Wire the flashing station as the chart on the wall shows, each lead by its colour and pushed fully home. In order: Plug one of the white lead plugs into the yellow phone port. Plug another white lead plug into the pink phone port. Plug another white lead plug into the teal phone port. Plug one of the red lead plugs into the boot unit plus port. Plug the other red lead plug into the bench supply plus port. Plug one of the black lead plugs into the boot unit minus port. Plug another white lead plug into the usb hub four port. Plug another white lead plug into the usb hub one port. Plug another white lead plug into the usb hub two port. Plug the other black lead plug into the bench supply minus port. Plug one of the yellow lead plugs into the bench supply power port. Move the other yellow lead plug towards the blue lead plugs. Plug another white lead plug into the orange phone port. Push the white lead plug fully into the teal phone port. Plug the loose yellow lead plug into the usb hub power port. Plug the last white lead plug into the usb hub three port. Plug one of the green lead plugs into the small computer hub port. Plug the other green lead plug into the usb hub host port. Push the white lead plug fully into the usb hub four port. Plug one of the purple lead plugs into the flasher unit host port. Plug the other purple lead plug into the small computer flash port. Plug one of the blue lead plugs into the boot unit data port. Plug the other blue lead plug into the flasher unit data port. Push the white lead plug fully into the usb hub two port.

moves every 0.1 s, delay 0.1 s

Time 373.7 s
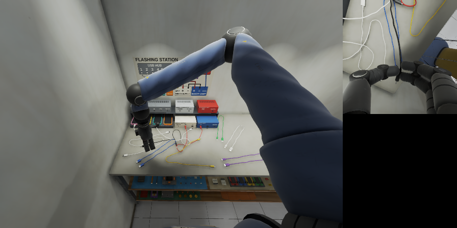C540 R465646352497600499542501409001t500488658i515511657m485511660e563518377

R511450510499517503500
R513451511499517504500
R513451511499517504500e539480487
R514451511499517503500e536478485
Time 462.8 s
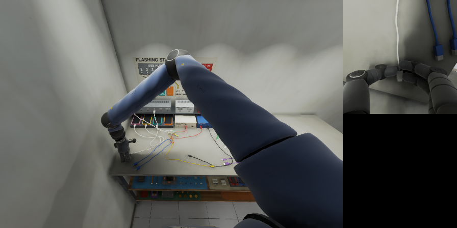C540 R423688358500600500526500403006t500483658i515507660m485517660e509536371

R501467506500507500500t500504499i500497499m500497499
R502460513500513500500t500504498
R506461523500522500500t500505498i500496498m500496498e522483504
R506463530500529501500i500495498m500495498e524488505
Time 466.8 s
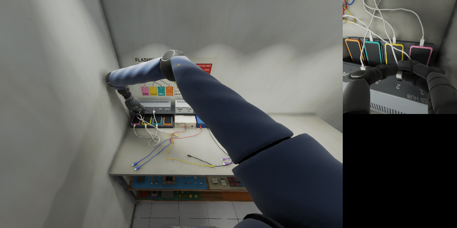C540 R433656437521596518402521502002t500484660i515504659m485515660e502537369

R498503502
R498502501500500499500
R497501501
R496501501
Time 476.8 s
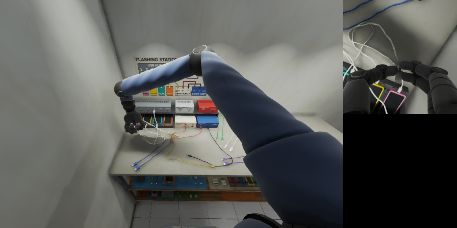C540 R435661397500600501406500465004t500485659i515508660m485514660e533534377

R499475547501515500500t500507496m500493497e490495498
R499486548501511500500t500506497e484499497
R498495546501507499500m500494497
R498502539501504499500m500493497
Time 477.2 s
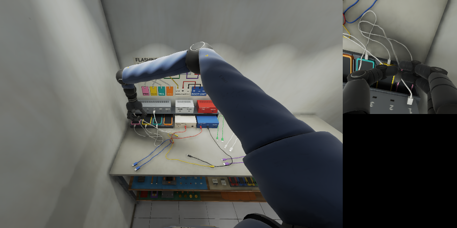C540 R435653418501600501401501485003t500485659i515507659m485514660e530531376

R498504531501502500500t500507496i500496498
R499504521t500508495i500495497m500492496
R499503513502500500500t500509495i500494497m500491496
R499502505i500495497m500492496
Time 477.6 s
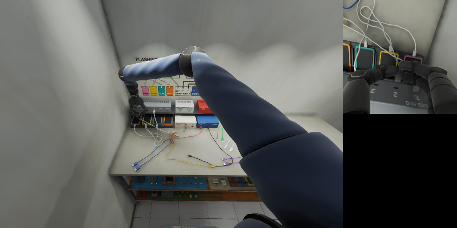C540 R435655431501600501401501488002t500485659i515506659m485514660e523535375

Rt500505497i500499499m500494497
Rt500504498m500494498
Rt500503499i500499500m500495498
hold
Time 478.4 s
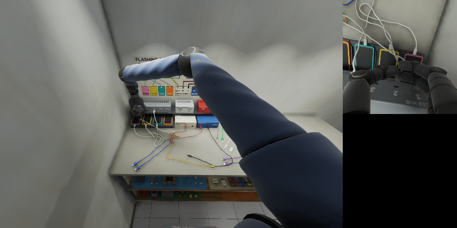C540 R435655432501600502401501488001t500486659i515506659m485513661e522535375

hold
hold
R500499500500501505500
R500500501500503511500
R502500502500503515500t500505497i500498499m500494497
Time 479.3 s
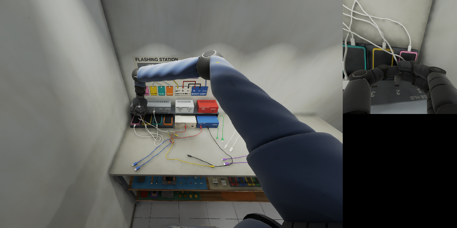C540 R434656433477597504403477493000t500488658i515504658m485512661e546540380

R500499502501503516500t500508495i500496498
R501500501501502514500t500509495i500495498m500490495
R501500501502502512500
hold
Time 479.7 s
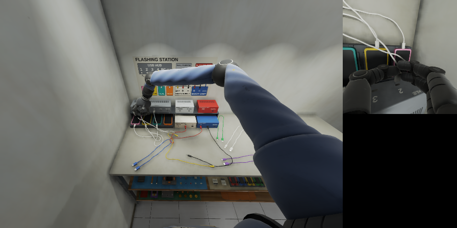C540 R434656434457590506410457496000t500488658i515503658m485512661e565549380

hold
R498498499500500501500
hold
R500499499500499501500
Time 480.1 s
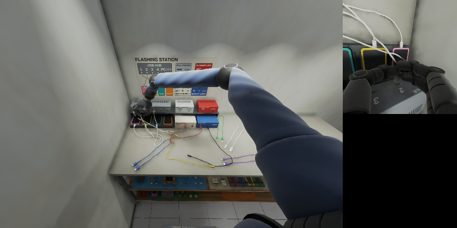C540 R434656434452587508412452497000t500488658i515503658m485512661e570553380

R500499498500496501500
R500498499499493502500
R500498499499492502500
R500498499499493502500
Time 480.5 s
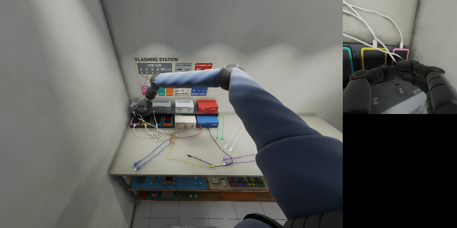C540 R434656434450586504414450492000t500488658i515503658m485512661e570553380

hold
hold
hold
R499499501
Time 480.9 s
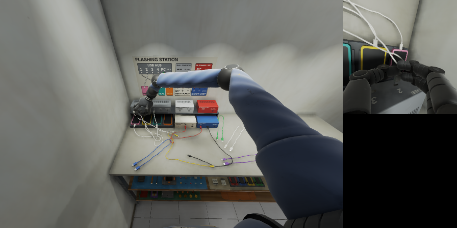C540 R434656434448585500415448487000t500488658i515503658m485512661e571553380

R499500503500500499500
R499501503
R498501502
hold
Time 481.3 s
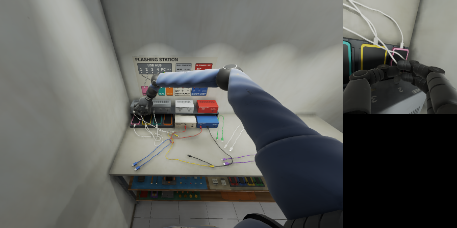C540 R434657435449586500415449487000t500488658i515503658m485512661e569553380

R499499501
R499498501
R499498501e495498501
Rt500508495i500496498m500490495
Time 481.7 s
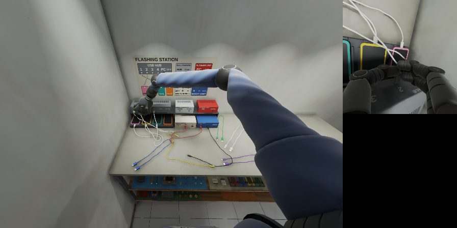C540 R434657436449586500415449487000t500488658i515503658m485512661e568554380

Rt500507496i500497499m500491496
Rt500508495i500496498m500490495
Rt500507496m500491496
R500499500t500509495m500490495
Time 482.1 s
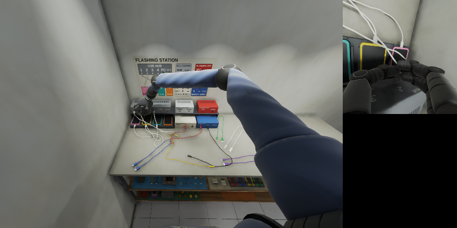C540 R434658436449586500415449487000t500488659i515503659m485512661e568554380

R500499501t500510494i500495497m500489494
R500498503
R500498504
R500499504
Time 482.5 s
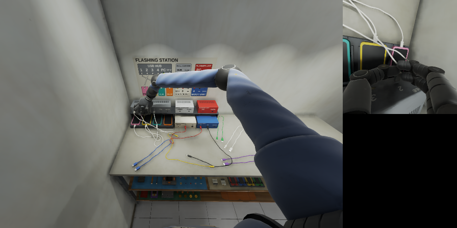C540 R434658437448586500415449487000t500489659i515503659m485512662e568554381

R500499505
R500498506
R501498507
R501499507
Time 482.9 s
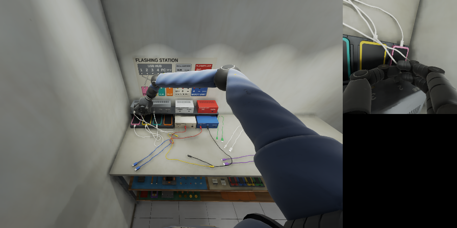C540 R433658438449586500415449487000t500489659i515503659m485512661e567554381

hold
hold
R500498503
hold
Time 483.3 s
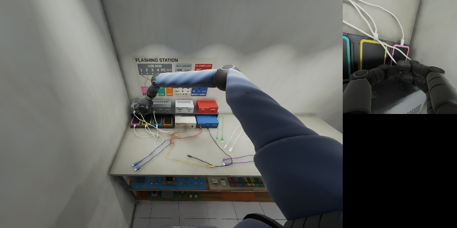C540 R434658439448586500415449487000t500489659i515503659m485512662e567554381

hold
R500498502
R500498500
Rt500504496i500501499m500494496
Rt500495500i500511501m500503498
Rt500489500i500518502m500509499
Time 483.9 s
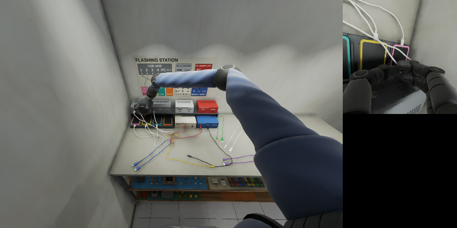C540 R434658438449586500415449487000t500489658i515503658m485512661e567554381

Rt500487501i500518502m500510499
Ri500511501
Rt500496500m500503500
Rt500500499i500501500
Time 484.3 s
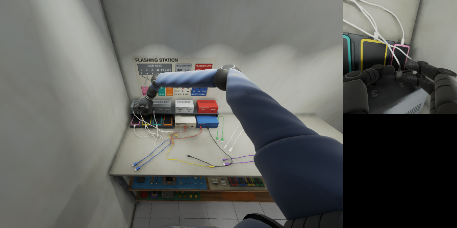C540 R434658439449586500415449487023t500476659i515522660m485522660e567554380

Rt500501500
hold
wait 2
R499487494
R499477487
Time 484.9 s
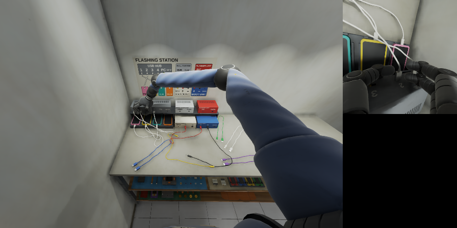C540 R434657438449586500415449487023t500477659i515522660m485522660e567554380

R500478472
R501487456e519493498
R501494446
R504499443500498499500t500498500i500501500m500501500
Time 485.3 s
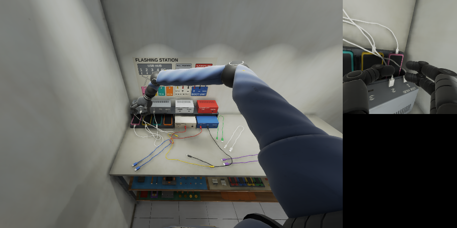C540 R434649424449586501415449487023t500477659i515522660m485522660e574549380

R513504444500495498500e519501496
R524506449499492496500e521495496
R537508458499488494500m500501500e522493495
R545507467500485493500e523488494
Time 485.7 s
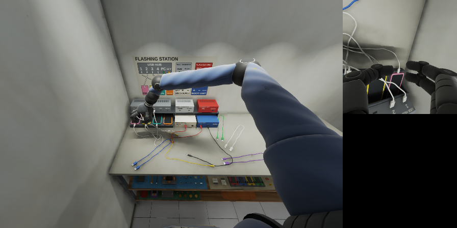C540 R442650401452588497414453480025t500475659i515523661m485523660e584547378

R550511472500484492500e523490494
R551509474501483492500e521486493
R551510474501483491500e518485494
R552510474501483491500e519486493
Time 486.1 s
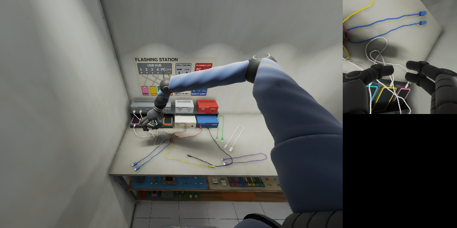C540 R465655389463592490417462458026t500475659i515523661m485524660e595541375

R551508475502483492500
R552511474503483492500
R552509475504483492500
R551509475504483492500e516489492
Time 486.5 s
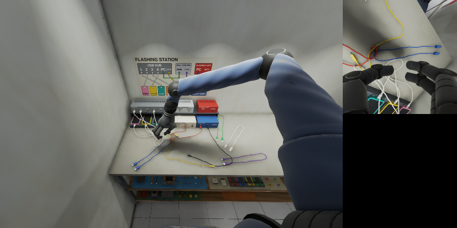C540 R488660378476596487427473437026t500475659i515523661m485524660e605536372

R551509474504483492500e518488491
R551510473505483492500e520491490
R552511473505484493500e523494488
R551511474505484494500e525496487
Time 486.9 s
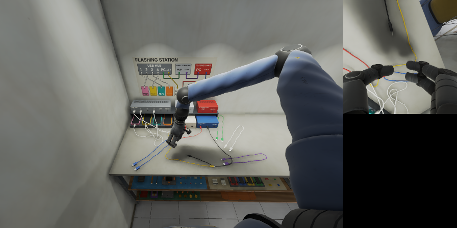C540 R510665367489599490443486419026t500475659i515523661m485524660e614532367

R549513476505484494500
R544517478505486495500
R535519481505488496500e525523489
R527519485504491497500e523528490
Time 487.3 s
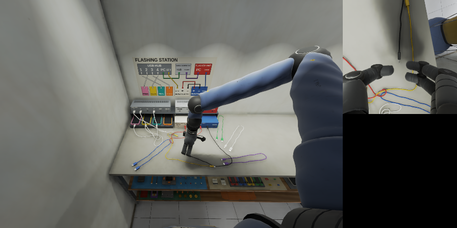C540 R531672357497600497462496408026t500475659i515523661m485524660e625532362

R519516489502494498500e516522492
R512512493502496498500
R505506496
hold
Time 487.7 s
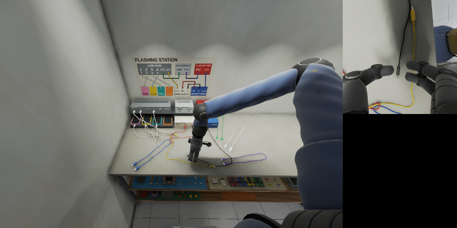C540 R539679353500600500470500405026t500475659i515523661m485524660e632541358

hold
hold
R497506500t500505500i500495500m500496500
R494512502t500502499i500498499m500499499
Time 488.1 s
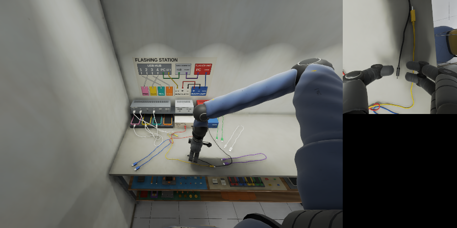C540 R539679354500600501470501405026t500475659i515523661m485523660e632541359

R493516502t500505498i500496498m500496499
R494517502t500500499i500499500m500499500
R497514500t500503499i500496499m500497499
R499510499t500501501i500499501m500498501
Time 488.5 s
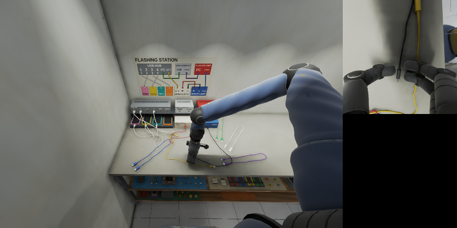C540 R537687355501600500470500405018t500479657i515519660m485520660e629546361

Rt500502500i500498500m500498500
Rt500500501i500501501m500499501
R499499499
Rt500504500i500495500m500495500
Rt500505500i500495500
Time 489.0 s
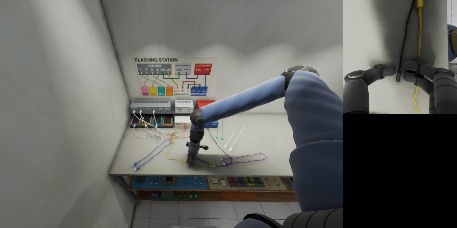C540 R537689355500600500470500405015t500480658i515518660m485518660e629549361

Ri500495500m500495500
Rt500503500i500495500m500495500
Rt500503500i500495500m500495500
Rt500503500i500495500m500495500
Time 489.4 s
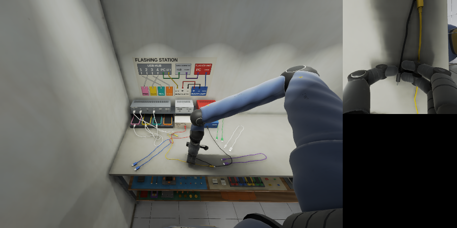C540 R537689355500600500470500405005t500485658i515512660m485513660e629549361

Rt500498500i500495500m500501500
Rt500498500i500495500
Ri500494500
Rt500503499i500499499m500497499
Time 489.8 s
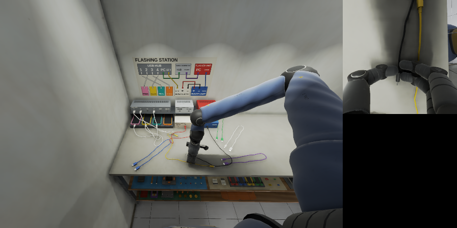C540 R537689355500600500470500405002t500484659i515507661m485512660e629549361

Rt500507497i500498497m500494498
Rt500509496i500497497m500493497
Rt500506497
Rt500506497
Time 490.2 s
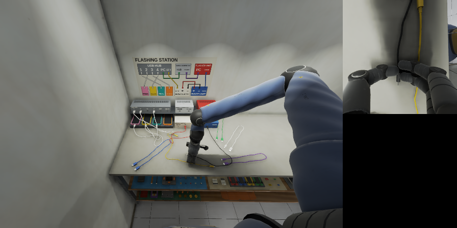C540 R537689355500600500470500405000t500486658i515505659m485511660e629549361

Rt500507496m500493497
Ri500495497
Rt500508496
R501494499500501500500m500492497e504495497
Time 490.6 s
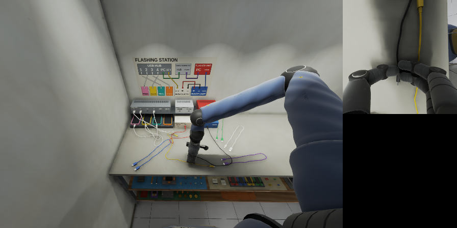C540 R537689355500600500470500405000t500487658i515505659m485510660e629549361

R504485499500503500500t500508495i500494497m500492496e509488494
R507473499500505500500t500509495m500491496
R511462499500506500500
R515454499500508500500t500507496i500496498m500493497
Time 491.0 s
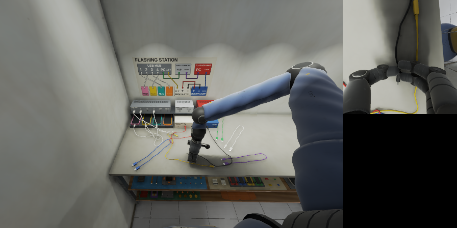C540 R539683355500600501466500406000t500487659i515505659m485510660e632544359

R518444500500510500500t500504498i500498499m500495498e530467473
R520439502499511500500e531464469
R520438503499512499500e531466468
R519438506500513499500e528470468
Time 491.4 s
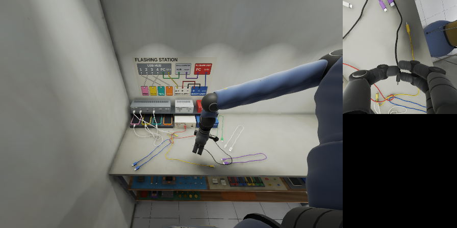C540 R546660355499600501453500412000t500487659i515505660m485510661e644530348

R518438510500513499500e524473469
R518438514499514499500t500506497i500497498m500494497e522476470
R517438516499515499500e519477472
R517439517500515499500e514479475
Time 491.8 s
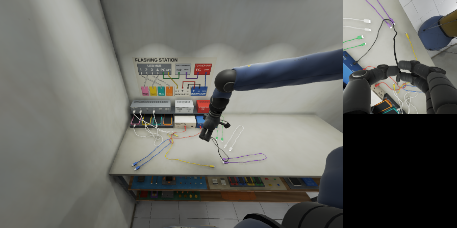C540 R555633360498600502436500423000t500487659i515505660m485510661e655518334

R516440518500516499500t500507496i500496498m500493497e511481478
R511459522500519500500e503483487
R502493529500522500500t500508495i500495497m500492496e493491504
R493524531500521499500e486505520
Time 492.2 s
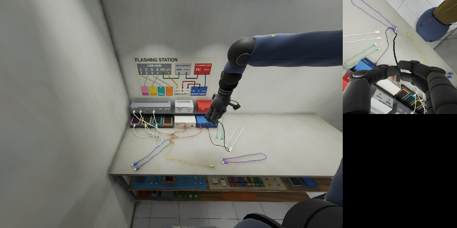C540 R562610369498600502419500442000t500487659i515504660m485510661e660509325

R486546527500518499500e483517528
R484556523501515500500t500509494i500494496m500491495e482523529
R483557520502514500500e482526529
R484557519502514500500t500510494i500493496m500490495e482528528
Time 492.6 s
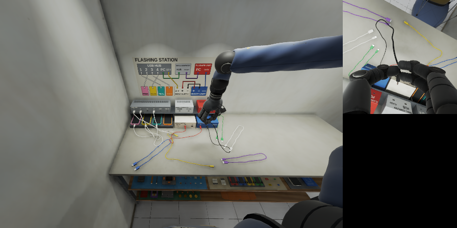C540 R557628381500600501406500466000t500487659i515504660m485510660e651513336

R484558521502513501500t500508495i500495497m500492496e481530527
R485557524502512501500t500506497i500497499m500494498e480532526
R486556526502510500500t500504497i500498499m500495498e480533525
R489553526502508500500e480532522
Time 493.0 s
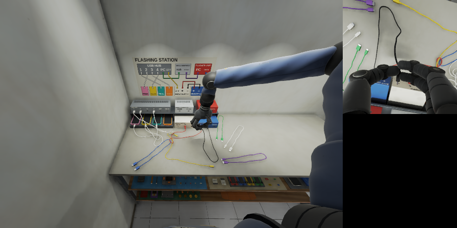C540 R551653391500600502401500486000t500487659i515504660m485510660e641525350

R491546525502506501500e484528517
R493538522502504501500e485524514
R495530518
R496522514501501500500t500506497i500497498m500494497
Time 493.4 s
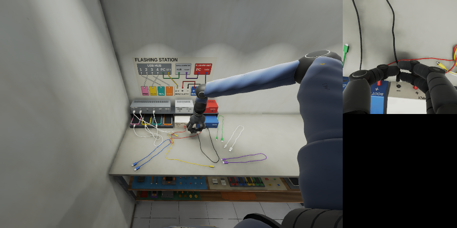C540 R547674402500600503400501496000t500487659i515504660m485510661e632536358

R497514510501502501500
R498508505
Rt500507496i500496497m500493497
R499499499
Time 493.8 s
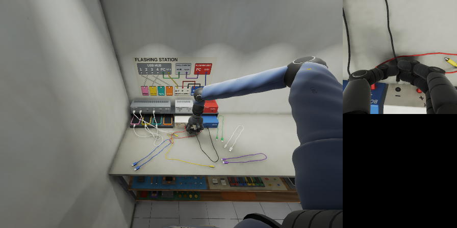C540 R546682407500600503400500498000t500487659i515504660m485510661e629541360

Rt500508495i500495497m500492496
hold
R498499502502499499500t500505497i500498498m500495497
R498499506504497499500t500504498i500499499m500496498
